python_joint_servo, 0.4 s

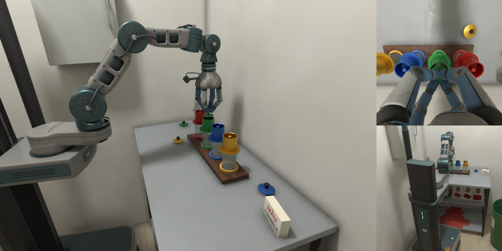R joints 9 -21 33 70 0 77 -41, 672 70 207, 0 0 -100, 60 80 0, 8, tips 0 -13 157, 12 0 157, 0 14 157, -14 0 157. Torso joints 586. Camera 453 -749 486, 14 91 -39, 99 -17 -3
arm.servo_j([0.153, -0.363, 0.570, 1.230, 0.000, 1.347, -0.722])
arm.gripper.move(0.008)
arm.move_thumb(0.000, -0.013, 0.157)
arm.move_index(0.012, 0.000, 0.157)
arm.move_middle(0.000, 0.014, 0.157)
arm.move_ring(-0.014, 0.000, 0.157)
torso.move(0.586)

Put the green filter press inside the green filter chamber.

arm.servo_j([0.156, -0.365, 0.568, 1.241, -0.006, 1.334, -0.718])
arm.gripper.move(0.000)
arm.move_thumb(0.000, -0.004, 0.153)
arm.move_index(-0.002, 0.000, 0.149)
arm.move_middle(0.000, -0.001, 0.149)
arm.move_ring(0.001, 0.000, 0.149)
